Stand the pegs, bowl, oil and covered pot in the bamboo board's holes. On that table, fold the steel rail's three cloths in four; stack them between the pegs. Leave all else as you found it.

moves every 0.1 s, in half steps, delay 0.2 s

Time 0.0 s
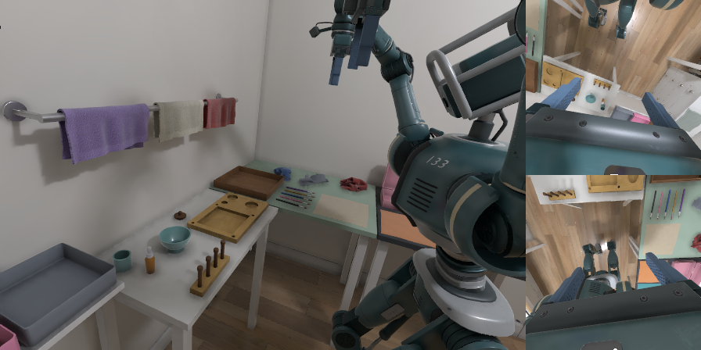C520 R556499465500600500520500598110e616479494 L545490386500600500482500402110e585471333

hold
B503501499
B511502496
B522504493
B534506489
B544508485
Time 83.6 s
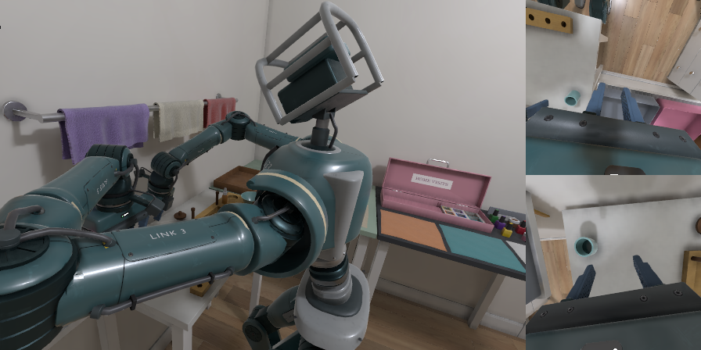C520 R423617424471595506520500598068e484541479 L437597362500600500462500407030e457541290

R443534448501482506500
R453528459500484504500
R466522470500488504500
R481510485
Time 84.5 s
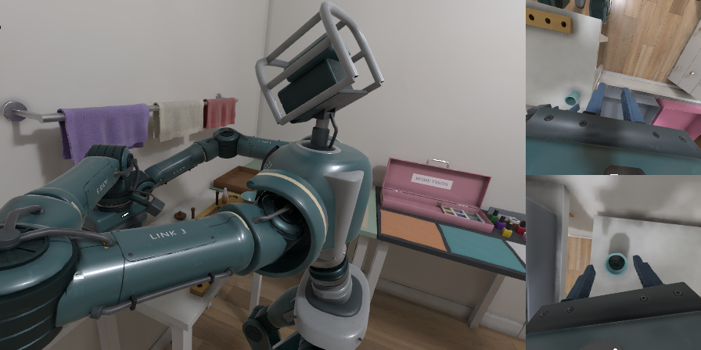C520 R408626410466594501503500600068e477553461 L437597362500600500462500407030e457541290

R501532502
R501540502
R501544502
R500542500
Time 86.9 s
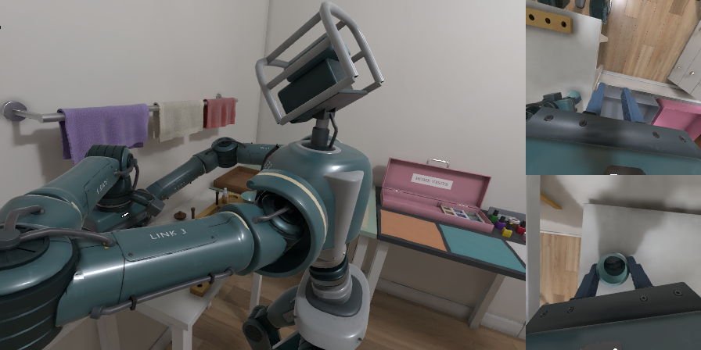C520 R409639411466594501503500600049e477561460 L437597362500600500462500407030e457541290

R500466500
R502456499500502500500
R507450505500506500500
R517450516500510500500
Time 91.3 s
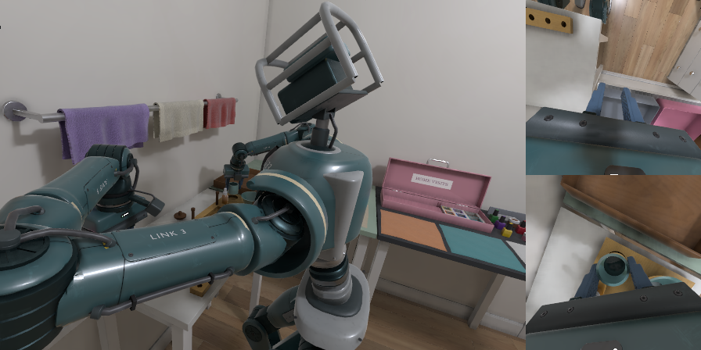C520 R479628538490594532595500531049e556551527 L437597362500600500462500407030e457541290

hold
R501506502
R499514503
R499520503
R500520500
R502516499
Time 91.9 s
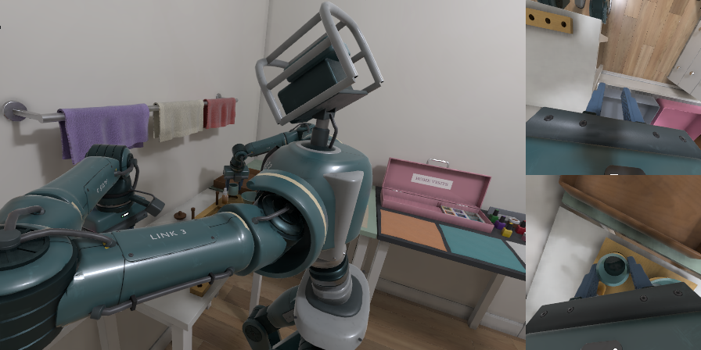C520 R479630538489594532595500531049e555552527 L437597362500600500462500407030e457541290

R500512500
R500508500
hold
hold
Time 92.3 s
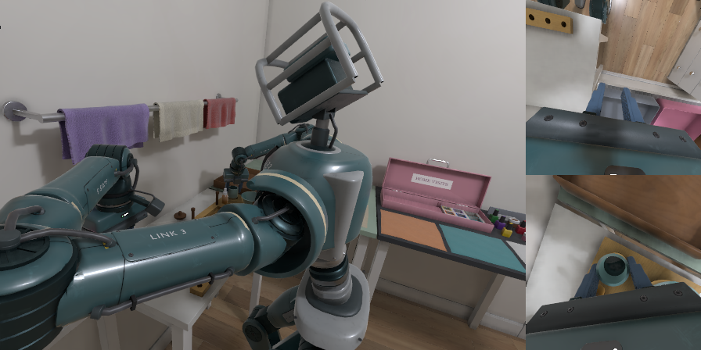C520 R479634538489594532595500531049e554553527 L437597362500600500462500407030e457541290

hold
R500502500
R500506500
R500512500
R500516500
R500518500
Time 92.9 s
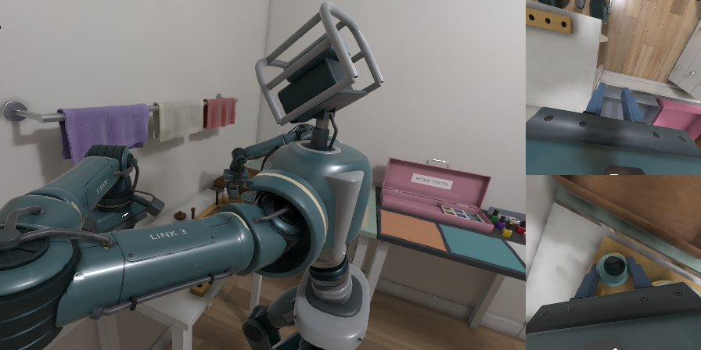C520 R479634538490594532595500531049e554553527 L437597362500600500462500407030e457541290

R500518500
R499512498
hold
hold
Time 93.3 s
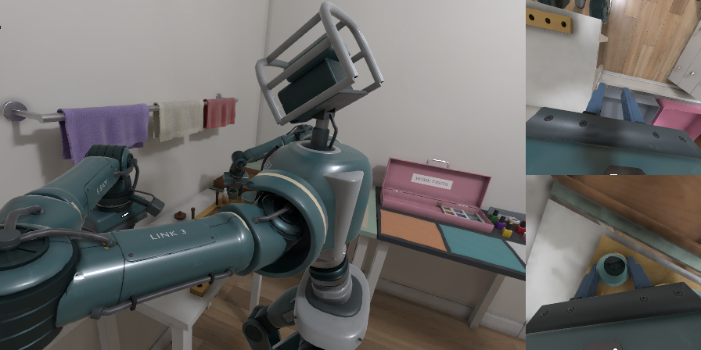C520 R479638538490594532595500531049e553554527 L437597362500600500462500407030e457541290

R500504500501500502514
hold
R500500500
R500494500
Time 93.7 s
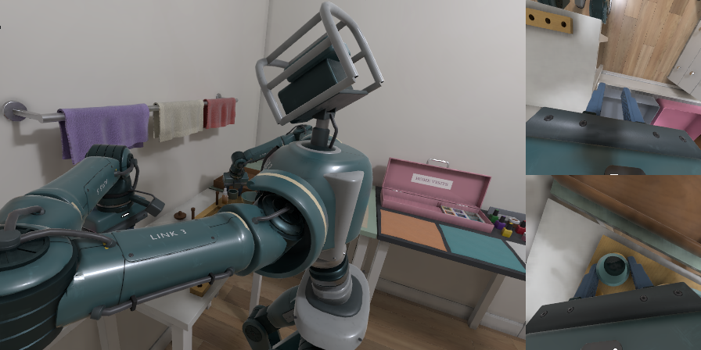C520 R479638538489594533595500531055e553554527 L437597362500600500462500407030e457541290

R500484500
R500474500
R500460500
R500450500
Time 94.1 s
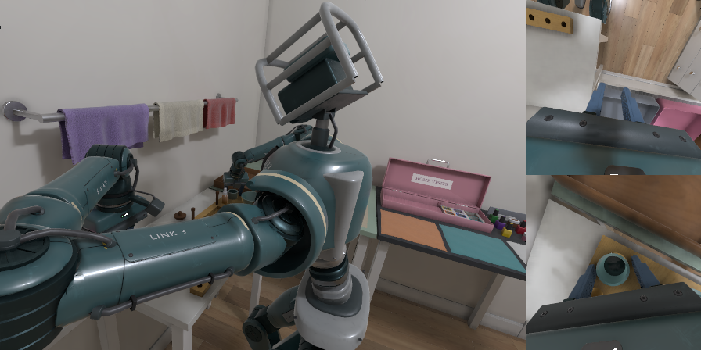C520 R479637538489594533595500531063e553554527 L437597362501600500462500407030e457541290

R500444500
R500446500
R500454500
R502468499
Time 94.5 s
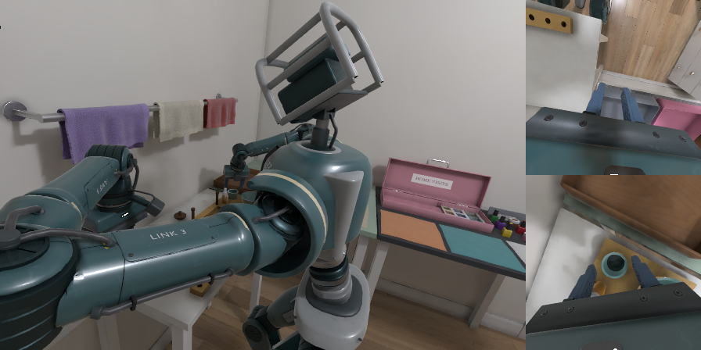C520 R479627538489594533595500531063e557552527 L437597362500600500462500407030e457541290

R500484500
hold
hold
R500500500
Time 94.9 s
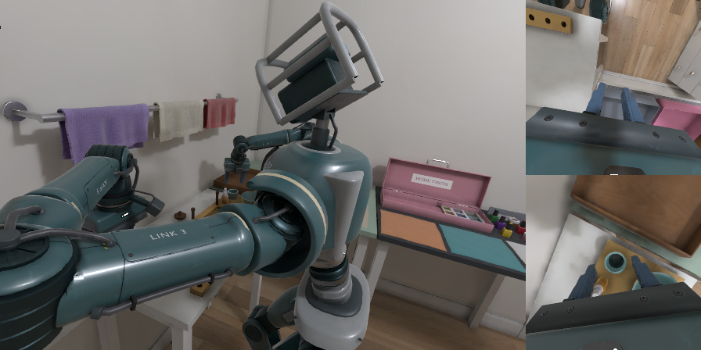C520 R479620538489594533595500531063e558551527 L437597362500600500462500407030e457541290

R500498496500498500467
R497494481497494499500
R492488463495490498500
R485482442494484497500
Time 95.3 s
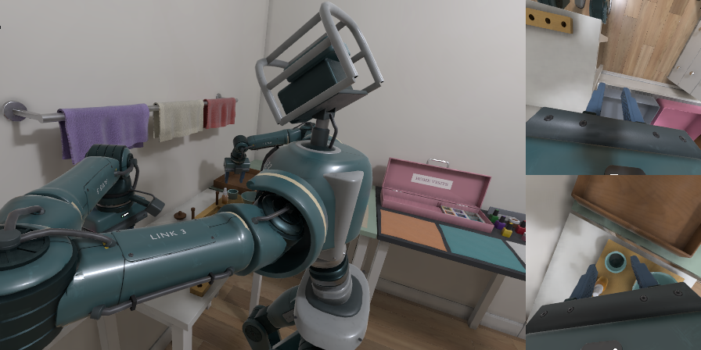C520 R479620537489594532595500532055e558551527 L437597362500600500462500407030e457541290

R480482424494478497500
R474490416493474495500
R467500416490472494500e452486498
R463506418490470494500e443480494
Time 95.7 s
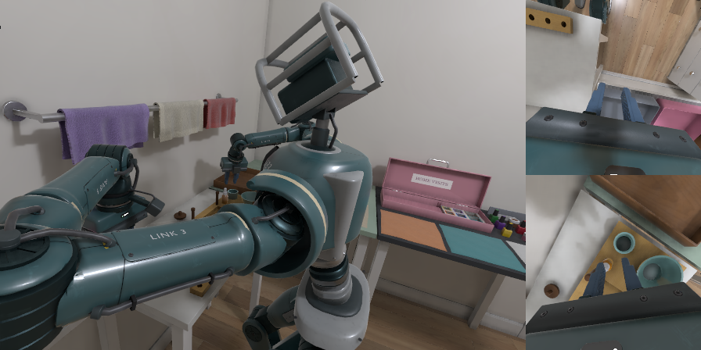C520 R476617524487596527590500544030e556550527 L437597362500600500462500407030e457541290

R462508419492470493500e440486493
R462508423492470493500e442492492
R463512429490470494500e443494490
R458518438492470493500
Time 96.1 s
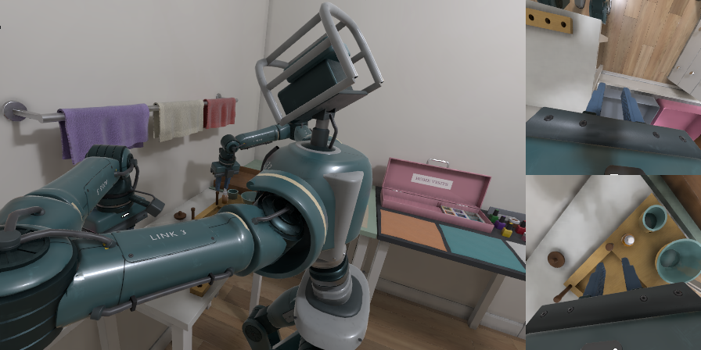C520 R468618507487598518579499562030e544547526 L437597362500600500462500407030e457541290

R451524451491470491500
R439530462491470491500
R430538471493472490500
R426540476493472490500
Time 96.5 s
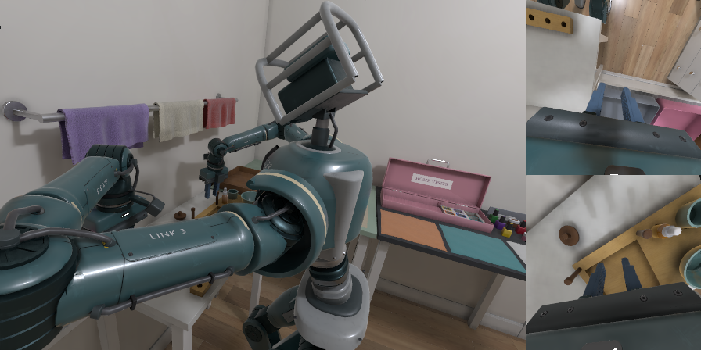C520 R458622495490599508563500578030e530546523 L437597362500600500462500407030e457541290

R429536481494474492500
R437528484494480494500
R442522485497486495500
R445518486498488496500
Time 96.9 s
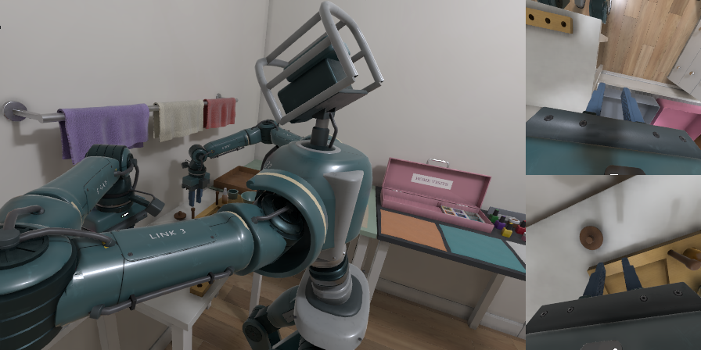C520 R443630490496600502547500588030e514551516 L437597362500600500462500407030e457541290

R449516489498490496500
R460512494498492496500
R473508496499494498500
R486502499
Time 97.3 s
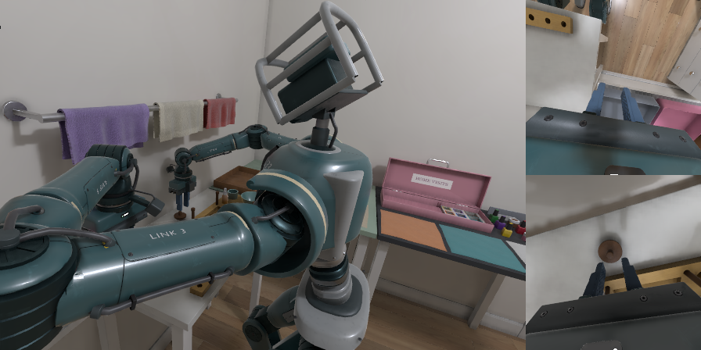C520 R432634487500600500539500592030e503555508 L437597362500600500462500407030e457541290

hold
hold
hold
R501508502
R501516502
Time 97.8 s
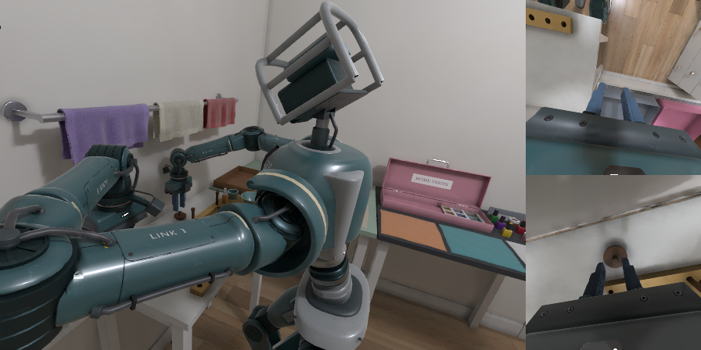C520 R430634487500600500538500593030e499557505 L437597362500600500462500407030e457541290

R502524504
R504528503
R504526503
R501520502
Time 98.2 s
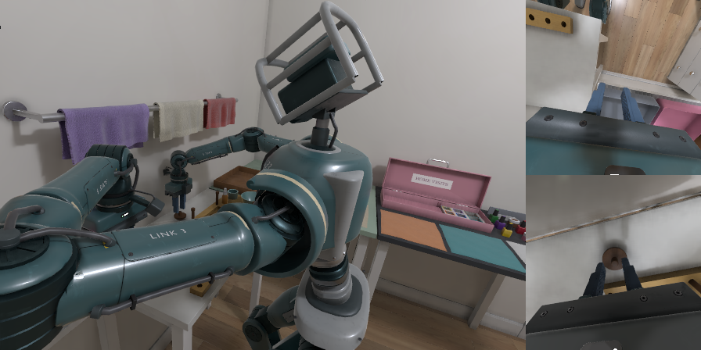C520 R430637487500600500538500593030e499558505 L437597362500600500462500407030e457541290

R500512500
hold
hold
hold
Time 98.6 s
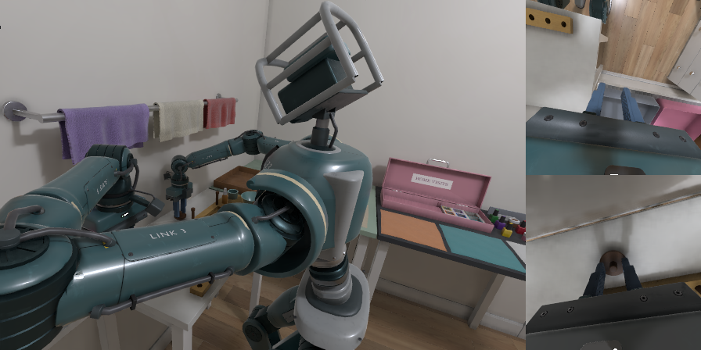C520 R430641487500600500538500593030e499561504 L437597362500600500462500407030e457541289

R500498500500500500495
hold
hold
R500500500500500500495
hold
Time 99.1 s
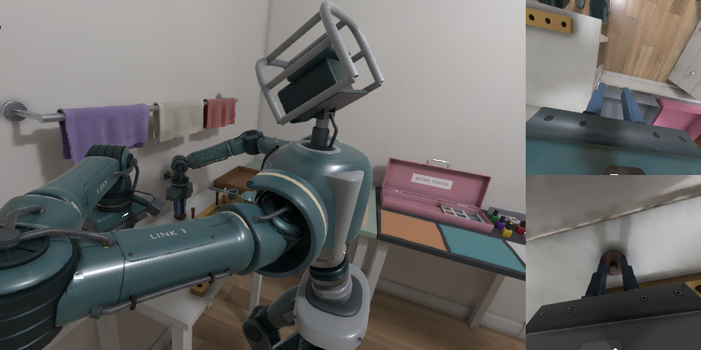C520 R430641487500600500538500593025e499561504 L437597362500600500462500407030e457541289

R500500500500500500495
hold
R500500500500500500495
hold
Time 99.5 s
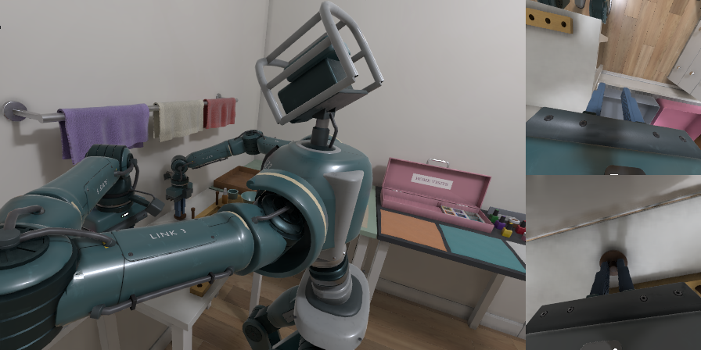C520 R430641487500600500538500593015e499561504 L437597362500600500462500407030e457541290

hold
R500500500500500500496
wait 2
R500490500
R501480502
R501468502
R506462503500502500500
